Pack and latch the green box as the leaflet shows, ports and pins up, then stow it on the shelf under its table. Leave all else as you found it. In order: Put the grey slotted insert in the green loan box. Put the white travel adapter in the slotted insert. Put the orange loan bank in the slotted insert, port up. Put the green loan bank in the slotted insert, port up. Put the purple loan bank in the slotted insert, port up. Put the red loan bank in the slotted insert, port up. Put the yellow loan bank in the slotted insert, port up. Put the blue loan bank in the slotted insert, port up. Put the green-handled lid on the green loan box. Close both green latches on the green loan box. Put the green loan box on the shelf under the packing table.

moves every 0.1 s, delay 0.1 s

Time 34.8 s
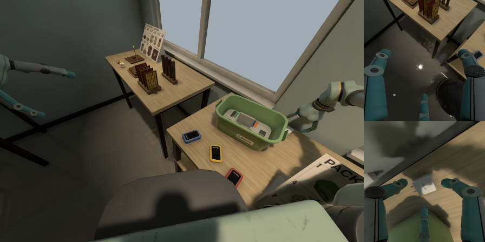C549 R655633356502599514460514409079t500452646i541524646m459524647e636554283 L403553324506579561593472526142t500582647i571459647m429459647e364517227 E491549

hold
hold
hold
R499512500492503501500
R499524502486505502500
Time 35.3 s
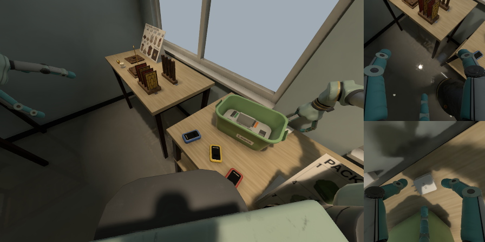C549 R654633357502599514460513409079t500452646i541524646m459524647e636554283 L403553324506579561593472526142t500582647i571459647m429459647e364517227 E491549

R498532503486505502500
R497532502491503502500
R498525500
R499517498
R500509498
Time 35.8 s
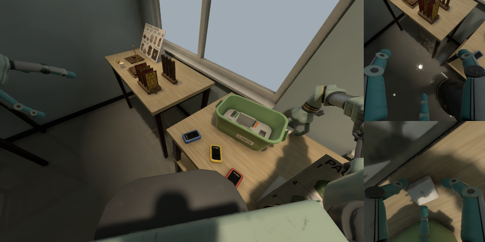C549 R654644357500600500456500410079t500452646i541524646m459524647e627560296 L403553323506579561593472526142t500582647i571459647m429459647e364517226 E491549

hold
hold
hold
hold
R499498498
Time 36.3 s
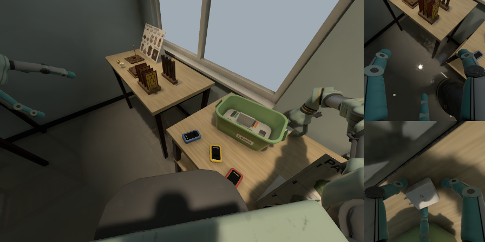C549 R654646357500600500456500410079t500452646i541524646m459524647e626563297 L403553323506579561593472526142t500582647i571459647m429459647e364517227 E491549

hold
hold
hold
Rt500504500i496498500m504498500 Lt500496500i496502500m504502500
Rt500505500i496497500m504497500 Lt500488500i489506500m511506500
Rt500505500i496497500m504497500 Lt500488500i490506500m510506500
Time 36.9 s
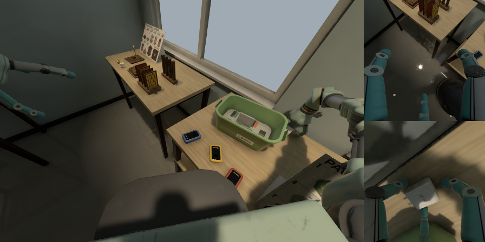C549 R654646357500600500456500410078t500453646i541524646m459524647e626562297 L403553323506579561593472526142t500581647i570460647m430460647e364517227 E491549

Rt500505500i496497500m504497500 Lt500490500i491506500m509506500
Rt500504500i496498500m505497500 Lt500494500i491506500m509506500
Rt500504500i496498500m505498500 Lt500495500i490505500m510505500
Rt500504500i496498500m505498500 Lt500495500i490505500m510505500
Rt500504500i496498500m505497500 Lt500494500i490505500m510505500
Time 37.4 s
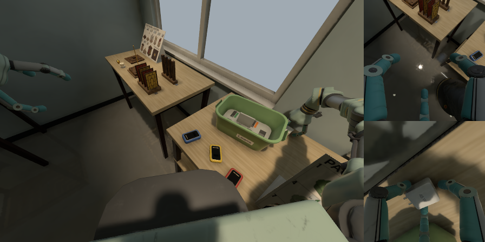C549 R654646357500600500456500410063t500461646i534520646m466520647e626562297 L403553323506579561593472526109t500565647i553469647m447470647e364517227 E491549

Rt500504500i496498500m505497500 Lt500492500i490506500m510506500
Rt500499500i496498500m500499499 Lt500492500i490506500m510506500
Ri496498500m500500499 Lt500491500i490506500m510506500
Ri496498500 Lt500492500i490506500m510506500
Ri496498500 Lt500492500i489506500m511506500
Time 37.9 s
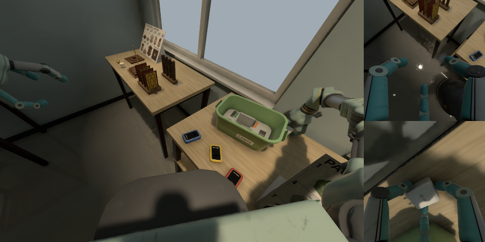C549 R654646357500600500456500410056t500462646i529517646m468519647e626562297 L403553323506579561593472526079t500554647i538478647m462478647e364517227 E491549

Ri496498500 Lt500489500i489506500m511506500
Rt500502500i498499500m502498500 Lt500488500i495503500m505503500
Rt500506499i495497498m506496499 Lt500488500i495503500m505503500
Rt500509498i491495496m511493497 Lt500487500
Ri490494496 Lt500497499i493504498m506504498
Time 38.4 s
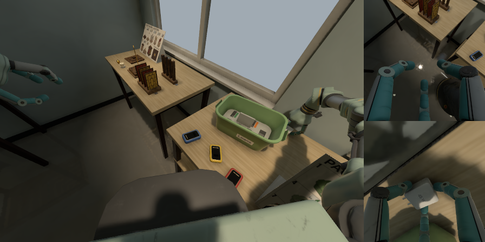C549 R654646357500600500456500410053t500462646i525515647m469518646e626562297 L403553323506579561593472526051t500539647i527484647m473484647e364517227 E491549

Rt500508498 Lt500497500i499501500m501501500
Ri492495497 Lt500497500i501500500
R499497499m510494497 L503499498499501499500
R499491497 L521502498495504495500e502499516
R499483494 L542506499489509490500e504498531
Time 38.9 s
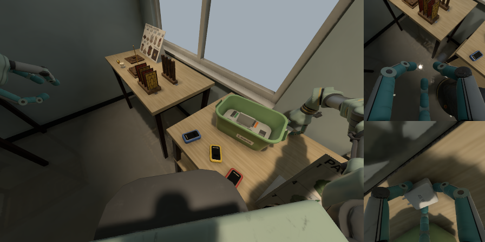C549 R654646357500600500456500410050t500464646i524514646m470518646e626562297 L403553323506579561593472526039t500529647i523487647m477487647e364517227 E491549

R498476485 L559509499484512486500e505500544
R497470476 L567510499482514484500
R496462472500499500500 L570511498482515483500
R496453473500498501500 L571511498482515483500
R497439481499495504500 L571511498482515482500
